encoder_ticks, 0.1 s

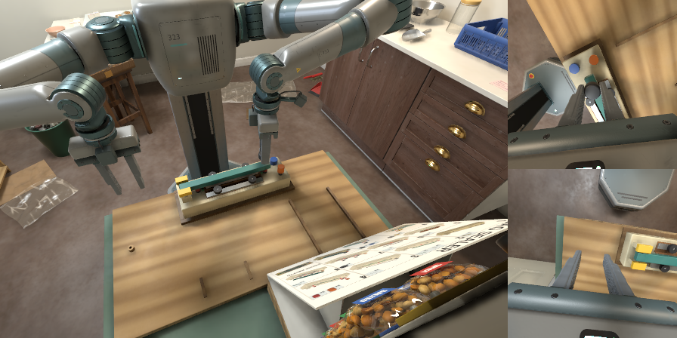R joints 87 57 -78 128 -86 98 71, 475 -279 172, 0 0 -100, 0 100 0, 46. L joints 109 30 -109 124 99 -73 -17, 477 101 152, 0 0 -100, 96 -29 0, 31. Torso joints 673. Base. Camera 982 -131 688, -63 25 -73, 36 93 0
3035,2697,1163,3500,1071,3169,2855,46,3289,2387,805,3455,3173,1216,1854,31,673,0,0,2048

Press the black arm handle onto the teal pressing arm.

3035,2697,1163,3500,1071,3169,2855,46,3278,2385,799,3456,3157,1221,1859,0,673,0,0,2048
